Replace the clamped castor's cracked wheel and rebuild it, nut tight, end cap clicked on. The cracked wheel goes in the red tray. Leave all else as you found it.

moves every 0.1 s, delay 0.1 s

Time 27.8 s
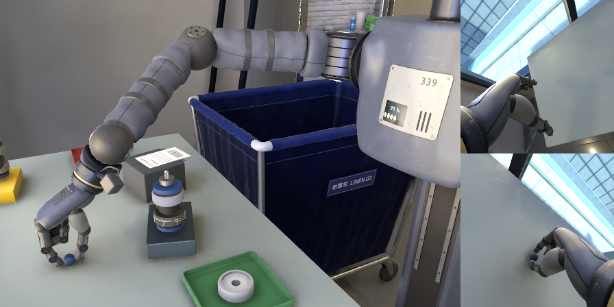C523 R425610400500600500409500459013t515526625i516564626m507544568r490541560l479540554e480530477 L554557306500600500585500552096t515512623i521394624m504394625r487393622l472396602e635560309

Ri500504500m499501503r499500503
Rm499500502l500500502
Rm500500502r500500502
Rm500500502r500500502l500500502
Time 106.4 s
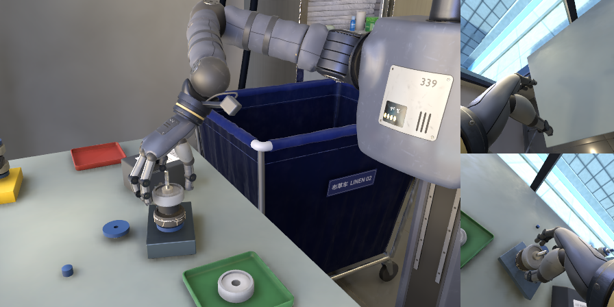C523 R469586416500600500415500447071t515504624i524589625m506589625r490540566l479539559e486517508 L554557306500600500585500552096t515512623i521394624m504394625r487393622l472396602e635560309

Re500501500
hold
hold
Rt500504500i500496500m500496500
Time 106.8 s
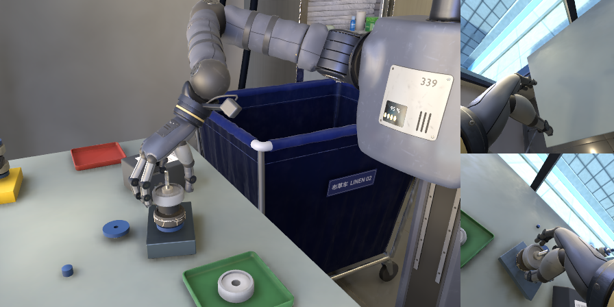C523 R469586416500600500415500447071t515504624i524589625m506589625r490540566l479539559e486517508 L554557306500600500585500552096t515512623i521394624m504394625r487393622l472396602e635560309

Ri500495500m500495500
Rt500505500i500495500m500495500
Rt500504500i500495500m500495500
Rt500504500i500495500m500495500
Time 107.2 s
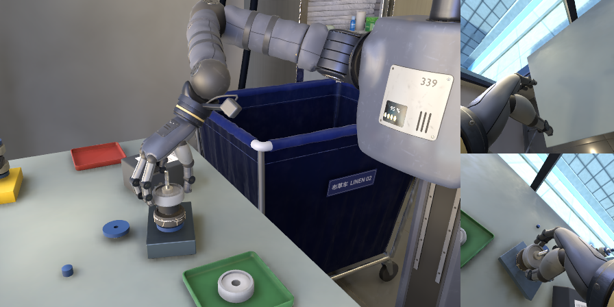C523 R469586416500600500415500447061t515508624i524584625m506584625r490540566l479539559e486517508 L554557306500600500585500552096t515512623i521394624m504394625r487393622l472396602e635560309

Rt500504500i500495500m500495500
Rt500504500i500495500m500495500
Rt500501500i500499500m500499500
Rt500506500i499498500m500498499r500500499l500500499
Rt500512499i499496500m500496499r500500497l501500497
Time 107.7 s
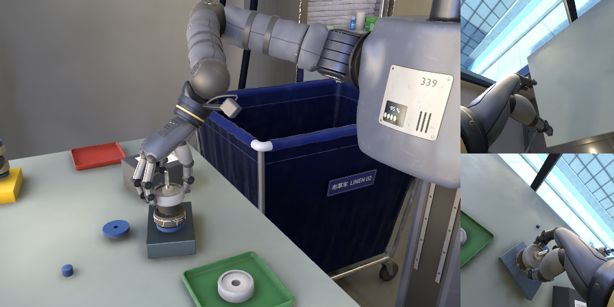C523 R469586416500600500415500447055t515510625i524580626m506580626r490540566l479539559e486517509 L554557306500600500585500552096t515512623i521394624m504394625r487393622l472396602e635560309

R500499500t501516498i499494499m500493498
R500492500i500493499r500500497l501501497
R500483500t501515499i500491499m500491499r500500497l501501498
R501471500l500500498
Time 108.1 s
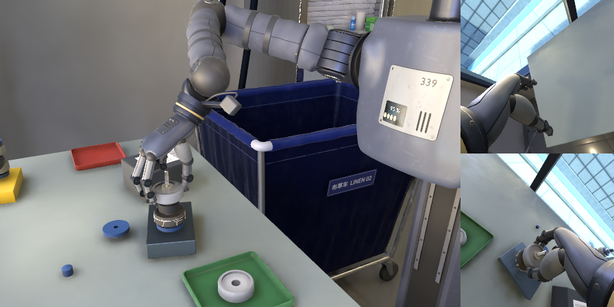C523 R469584416500600500415500447053t515512624i524579625m506580625r490540562l479540556e486517509 L554557306500600500585500552096t515512623i521394624m504394625r487393622l472396602e635560309

R500461500r500500497l500500498
R496454502t501516498m500492498l500500498e508481505
R491452504i499493499r500501497l500501498e509481507
R478460510
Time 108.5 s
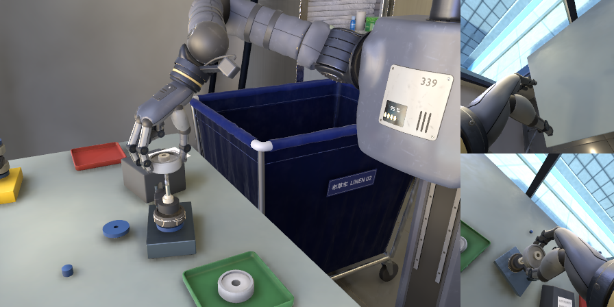C523 R467565417500600500415499447052t515511625i524578625m506579626r490540559l479540553e489509512 L554557306500600500585500552096t515512623i521394624m504394625r487393622l472396602e635560309

R464472516
R454486521r499501498l500501499
R451496522
R451501522e501507506
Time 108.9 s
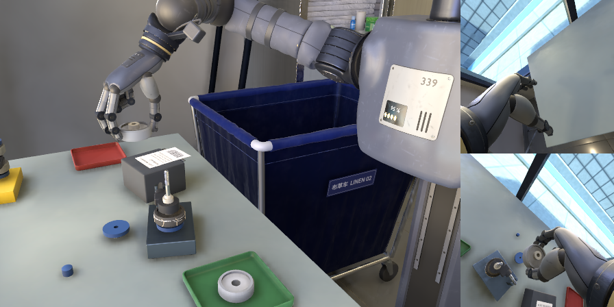C523 R450557425500600500415500447052t515511624i524578625m506579625r490542557l478541552e491511517 L554557306500600500585500552096t515512623i521394624m504394625r487393622l472396602e635560309

R452503521
R454511520r500502499l500501499
R459522518
R470536514
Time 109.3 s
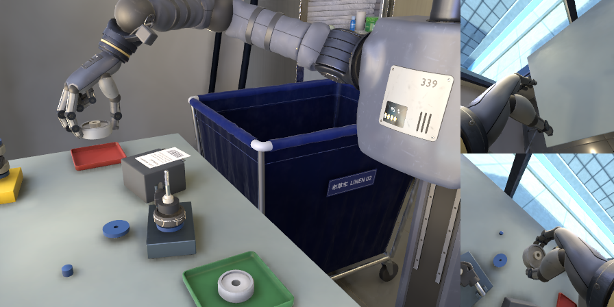C523 R430562433500600500415500447052t515511624i524578625m506579625r490543556l478542551e490516517 L554557306500600500585500552096t515512623i521394624m504394625r487393622l472396602e635561309

R481546508e495514498
R492551503
R498552501
R501552500
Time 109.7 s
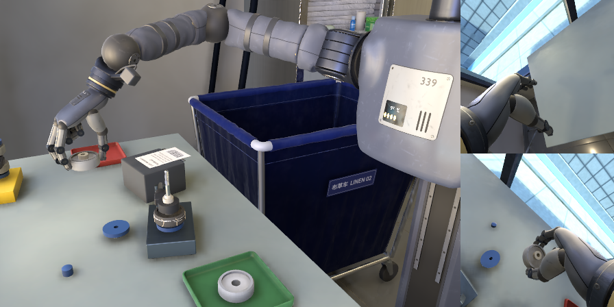C523 R425583436500600500415500447052t515511624i524578625m506579625r490543556l478542551e488522516 L554557306500600500585500552096t515512623i521394624m504394625r487393622l472396602e635560309

R501549500
R500539500e496510494
R500527500
R501515500500500500500
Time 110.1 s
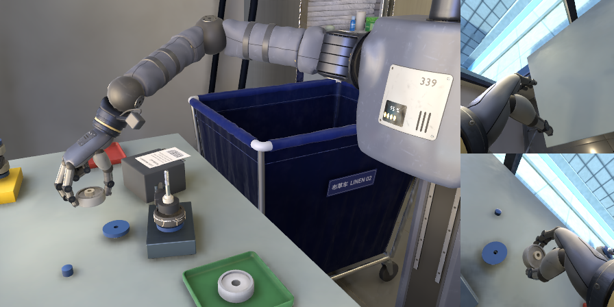C523 R425600436500600500415500447052t515511624i524578625m506579625r490543556l478542551e486528514 L554557306500600500585500552096t515512623i521394624m504394625r487393622l472396602e635560309

R501508500
R500503500
hold
hold
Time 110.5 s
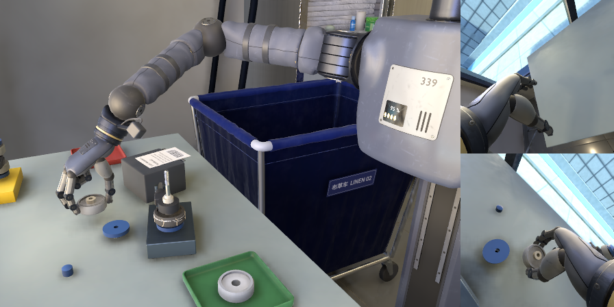C523 R425602436500600500415500447052t515511624i524578625m506579625r490543556l478542551e486529514 L554557306500600500585500552096t515512623i521394624m504394625r487393622l472396602e635560309

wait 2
R500507500
R500515500
R500518500
R500514500
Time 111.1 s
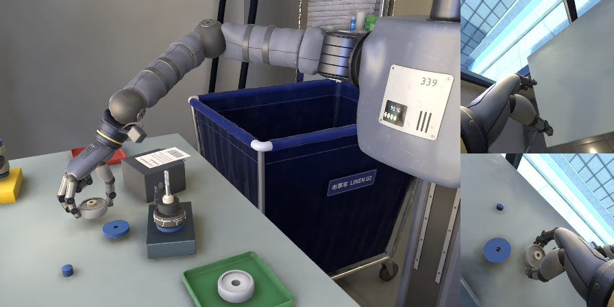C523 R425606436500600500415500447052t515511624i524578625m506579625r490543556l478542551e485531513 L554557306500600500585500552096t515512623i521394624m504394625r487393622l472396602e635560309

R500509500
R500505500
R500503500
hold
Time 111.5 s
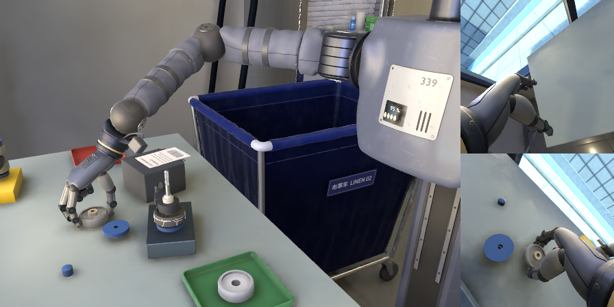C523 R425610436500600500415500447052t515511624i524578625m506579625r490543556l478542551e485532512 L554557306500600500585500552096t515512623i521394624m504394625r487393622l472396602e635560309

hold
Rt501508500i499496500m500496500
Rt500501500i500500501m500499500
Rt500499500i500502500m500501500
Rt500498500i500503500m500503500
Rt500496500i500504500m500504500
Rt500493500i500508500m500509500r500499502l500499501
R500499500i500508500m500510500r500496504l501497503
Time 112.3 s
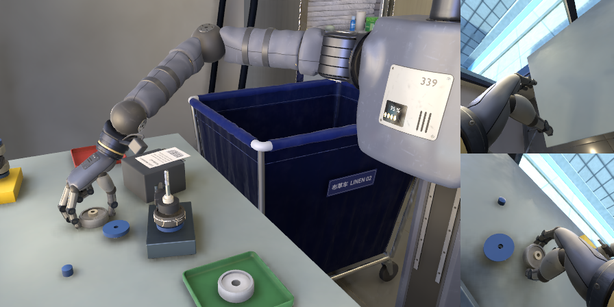C523 R425610436500600500415500447060t515507625i524583626m506582626r490543556l478542551e485532512 L554557306500600500585500552096t515512623i521394624m504394625r487393622l472396602e635560309

Rt500497500m500509500r500499505l501498506
Rm500504500r500499503l501499504
Rm500500499r500501504l500500502
R500497500m500498500r500501503l500500502
